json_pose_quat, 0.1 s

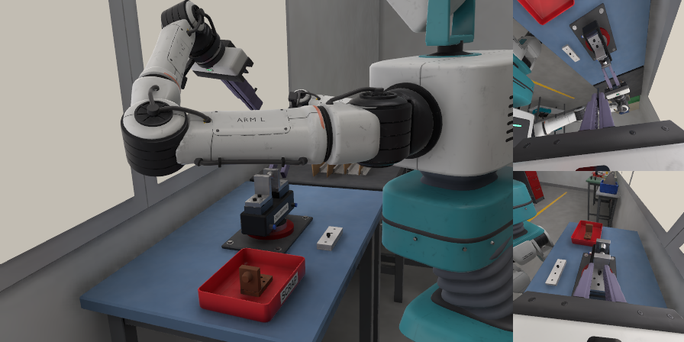R 526 -9 1010, -35 74 -58, 91 42 -1, 24. L 443 132 1213, 14 -73 -67, 99 12 8, 4. Base. Camera -344 812 1355, 73 -63 -27, -66 -75 -6
{"right": {"position": [0.526, -0.009, 1.010], "rotation": [0.391, -0.481, -0.746, -0.243], "gripper": 0.024}, "left": {"position": [0.443, 0.132, 1.213], "rotation": [0.329, 0.616, 0.673, -0.242], "gripper": 0.004}, "base": [0.000, 0.000, 0.000]}

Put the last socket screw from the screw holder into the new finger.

{"right": {"position": [0.504, -0.037, 1.021], "rotation": [0.392, -0.481, -0.746, -0.243]}, "left": {"position": [0.443, 0.131, 1.213], "gripper": 0.000}}
